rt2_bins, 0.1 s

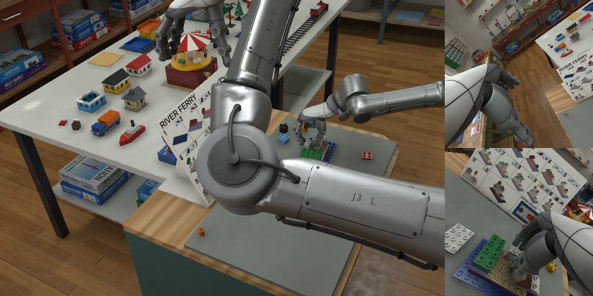R 582 -487 87, 5 3 -100, 100 1 5, 22, tips 16 33 134, 25 71 136, 6 70 135, -11 46 62. L 675 -4 599, 0 0 -100, -100 0 0, 104, tips 9 10 133, 25 -112 135, 6 -113 135, -11 -113 131. Base. Camera 293 661 957, 37 -71 -60, -90 -42 -6

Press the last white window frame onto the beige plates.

0 127 129 133 128 128 128 201 128 128 128 128 128 128 128 128 128 128 128 129 128 128 128 128 128 128 0 128 128 128 128 128 128 128 128 128 128 128 128 128 128 128
